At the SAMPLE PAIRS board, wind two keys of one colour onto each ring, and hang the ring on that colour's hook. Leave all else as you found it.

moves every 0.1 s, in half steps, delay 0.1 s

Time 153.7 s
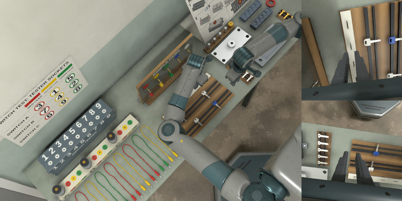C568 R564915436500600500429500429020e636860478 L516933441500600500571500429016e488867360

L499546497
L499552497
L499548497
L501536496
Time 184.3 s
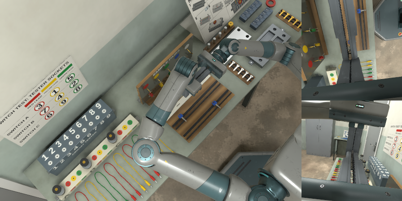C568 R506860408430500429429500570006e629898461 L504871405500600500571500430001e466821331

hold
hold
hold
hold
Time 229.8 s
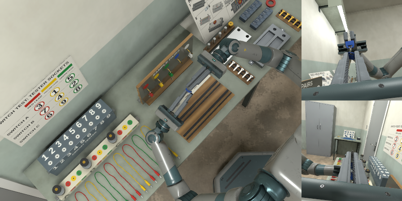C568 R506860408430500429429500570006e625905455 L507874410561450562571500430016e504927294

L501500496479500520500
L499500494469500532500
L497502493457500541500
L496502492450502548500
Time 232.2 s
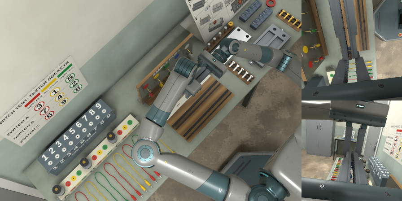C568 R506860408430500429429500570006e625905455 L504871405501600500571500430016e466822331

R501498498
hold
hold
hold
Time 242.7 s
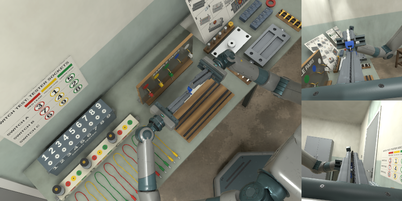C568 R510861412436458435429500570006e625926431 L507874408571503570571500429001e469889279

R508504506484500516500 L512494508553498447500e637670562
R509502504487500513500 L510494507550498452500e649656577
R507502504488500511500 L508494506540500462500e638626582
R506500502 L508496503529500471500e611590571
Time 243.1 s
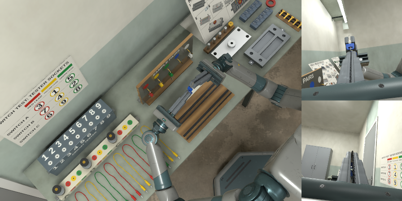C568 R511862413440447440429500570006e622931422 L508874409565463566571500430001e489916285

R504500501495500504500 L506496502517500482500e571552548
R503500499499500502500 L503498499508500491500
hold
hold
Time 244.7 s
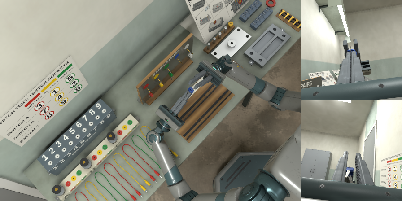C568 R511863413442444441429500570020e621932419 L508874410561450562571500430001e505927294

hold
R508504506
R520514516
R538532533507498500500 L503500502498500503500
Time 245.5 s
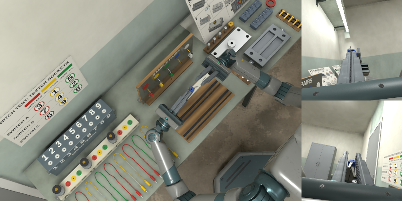C568 R520871420445451432426492566020e628931425 L509875412563458565572500430001e502926294

R580564535574472502500 L515538546453496548500
R578562531577470501500 L513542548450494553500
R576562530579470501500 L512544547447494556500e390378510
R573560531579470501500 L510544546446494558500e395368526
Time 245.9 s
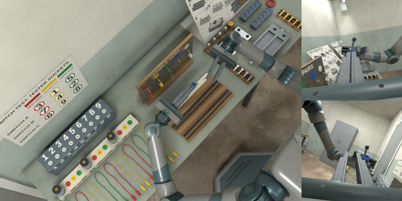C568 R533882426457483411417468546020e632920442 L512881420569493572573502431001e487913292

R571560531579470501500 L508544544446494558500e406364545
R569558530577470501500e520406584 L504544544446494558500
R566556528577470501500e534392589 L502542543446494558500
R561556527577472501500e543380590 L501540542446494558500
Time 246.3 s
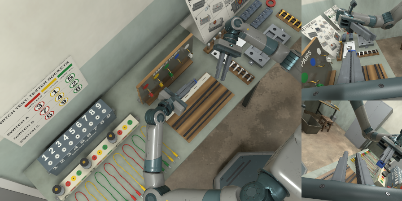C568 R544892431472524407412454514020e634906456 L513889428562536570573505432001e471892298

R558554525578472502500e535392572 L502538540446494558500
R553552522578472502500e527398560 L499538538446494558500
R548550515577472501500e517414546 L496536538446494558500
R541546511578472500500e508412542 L493534539446492558500
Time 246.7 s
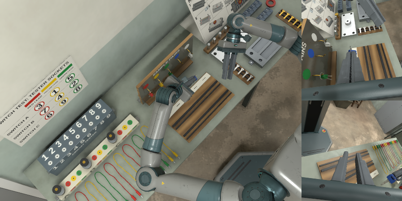C568 R555903435488566426414456475020e643885471 L513897436540575552573509432001e466869321

R534544504577472501500e496430531 L490532539446492558500
R527540499577472501500e480440523 L488532543446494558500
R522536493577472501500e470442519 L484532545447494556500
R514532490574472502500e463438519 L473530550453496551500
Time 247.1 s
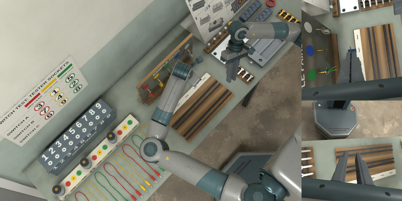C568 R560910436497591460420474446020e642874475 L511903443510596527572512431001e474853347

R512526489568474503500e455434516 L460528555463496540500
R510520490557478502500e456444511 L451526554476498528500
R506514492543484500500e460450509 L454520546487498515500
R504508493529490500500e474464506 L461514536
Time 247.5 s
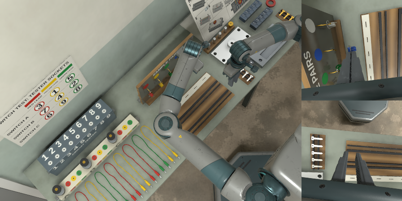C568 R561915434500600493428495431020e635864478 L505907452491599510571513431001e487846364

Re483476503 L468510529
L473508525
L474510524
L478514521
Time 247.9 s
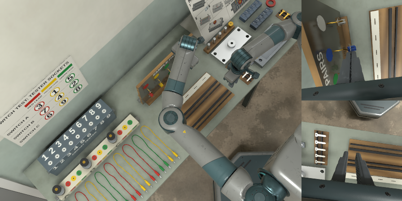C568 R562915434500600500430500429020e633861478 L500909457490599509571513431001e491846367

L482518516
L486518510
hold
hold
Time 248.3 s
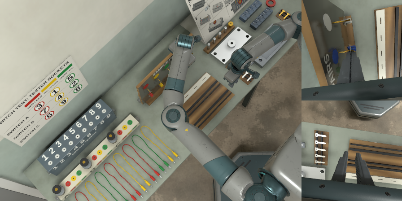C568 R562915434500600500430500429020e633861478 L497912460490599509571513430001e493848369

hold
L501498498
hold
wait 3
R498498496 L499496494
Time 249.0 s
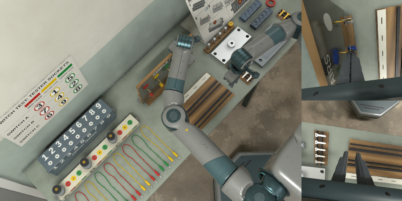C568 R562915434500600500430500429020e633861478 L497913460490599509571514431001e493848369

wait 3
R501498496
hold
hold
L501498496500500500515
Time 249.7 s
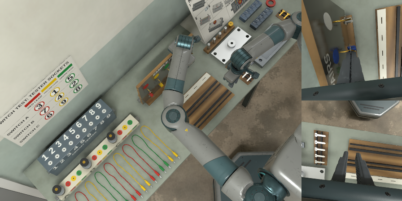C568 R561915434500600500430500429020e633861478 L497912460490599509571514431001e492848369

hold
hold
hold
hold
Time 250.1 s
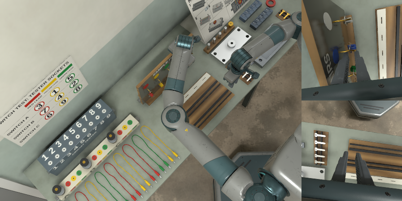C568 R561915434500600500430500429020e633861478 L497912460490599509571514430016e492848369

hold
L498492492
L494484484
L497476472
R499498497 L508472457
L530472438
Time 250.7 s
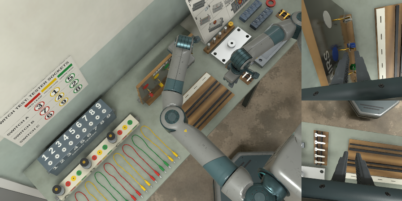C568 R561915434500600500430500429020e633861478 L496910458490599509571514431016e489847366

L555476419499500497500
L574482398496500495500
L587492380492500490500e455510445
L582496372487500487500e460510449
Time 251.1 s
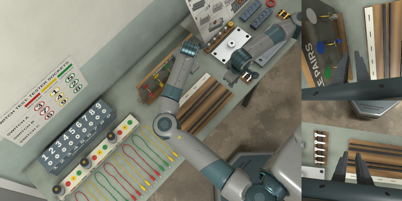C568 R561915434500600500430500429020e633861478 L503907447491599510571514431016e483847360

L569494373486500485500e463512448
L550490391486500488500
L532486413488500489500
L518488442
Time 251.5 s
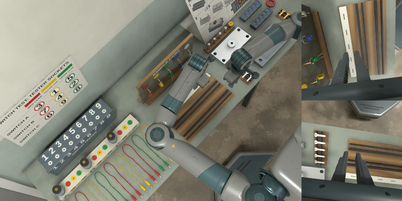C568 R561915434500600500430500429020e633861478 L514906428497600504571505430016e476849351

L508492467495500494500
hold
L502498494
hold
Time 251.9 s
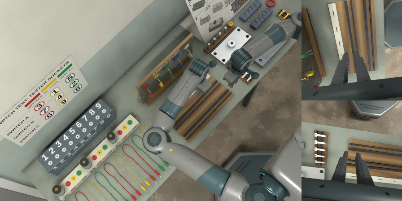C568 R561915434500600500430500429020e633861478 L516905420500600501571501430016e474849347

hold
hold
hold
hold
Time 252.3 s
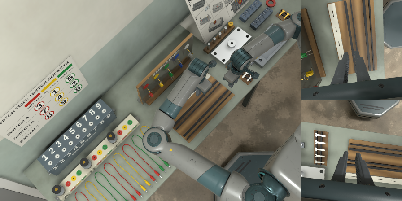C568 R561915434500600500430500429020e633861478 L516905420500600500571500430016e474849347

hold
hold
hold
hold
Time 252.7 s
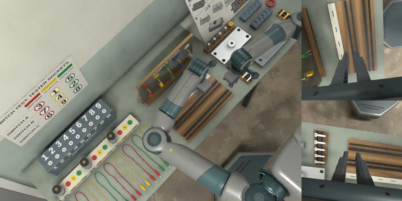C568 R561915434500600500430500429020e633861478 L516905420500600500571500430016e474849347

done
